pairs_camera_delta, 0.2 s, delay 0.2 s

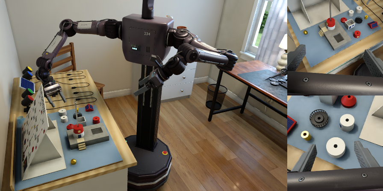R -538 48 1455, 51 86 0, -62 36 -70, 71. L -21 -37 1098, -80 47 39, 17 -45 88, 110. Base. Camera 879, 5 -87 -50

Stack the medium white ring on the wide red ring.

R: position x=+5 y=+14 z=+4 rotation rx=+0.1 ry=+0.1 rz=+0.2 | L: position x=+0 y=+0 z=+0 rotation rx=+0.0 ry=+0.0 rz=+0.1 | base forward=+0 left=+0 turn_left=+0.0
